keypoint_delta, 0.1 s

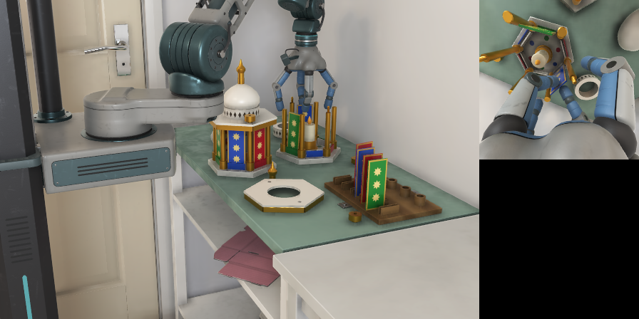R 170 420 1672, -1 100 -1, -13 1 99, 8, tips 0 -14 158, 64 0 158, 0 13 158, -64 0 157. Base. Camera 1304, 0 33 95, 100 1 0

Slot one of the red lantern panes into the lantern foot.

R500499500499500505501500496t500500500i500500500m500500500r500500500 B500500500
